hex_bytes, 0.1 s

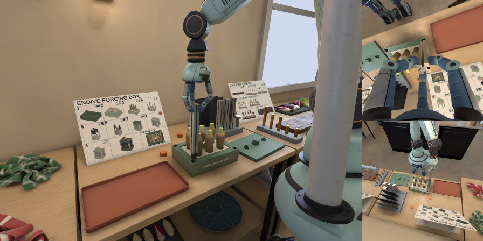R 50 165 597, 0 100 0, -96 0 28, 23, tips 0 -20 146, 17 10 146, -16 9 146. Base. Camera 449, 0 34 94, 100 0 0

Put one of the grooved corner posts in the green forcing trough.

8057FC8148008007F2F18800800800800800800800800800800800800
